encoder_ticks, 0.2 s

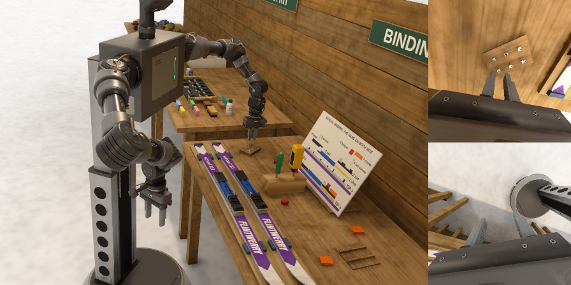R joints 77 56 -122 135 -62 -34 -90, 281 -340 953, 0 0 -100, -95 31 0, 58. L joints 74 72 -123 83 -42 0 51, 355 611 886, 0 0 -100, -79 -62 0, 18. Torso joints 915. Base. Camera 840 -1385 1836, -30 85 -44, 93 37 8
2925,2685,665,3583,1337,1661,1029,58,2893,2872,644,2997,1574,2050,2626,18,915,0,0,2048

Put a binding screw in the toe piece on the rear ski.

2925,2684,665,3582,1337,1662,1029,58,2865,2852,645,2970,1599,2059,2627,18,915,0,0,2048
